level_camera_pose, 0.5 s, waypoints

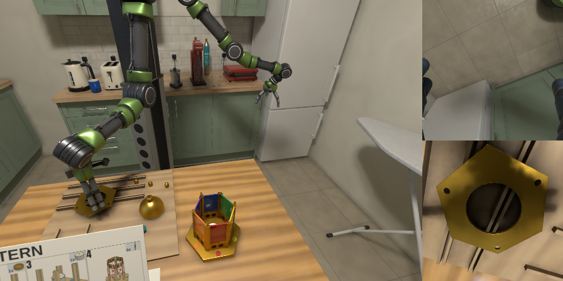R -429 564 513, 0 100 0, 63 0 -77, 126, tips 0 -91 135, 12 89 137, -12 89 137. L 395 530 1305, 0 100 0, -95 0 31, 126, tips 0 75 145, 12 -74 147, -12 -74 147. Base. Camera 1484, 1 54 84, 100 -1 0
R393641378500600500563500423126t500500500i500500500m500500500 L599633576500600500405500531126t500500500i500500500m500500500 B500500500

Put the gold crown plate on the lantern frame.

R393649378501600500563500422126t500513508i500490506m500488507
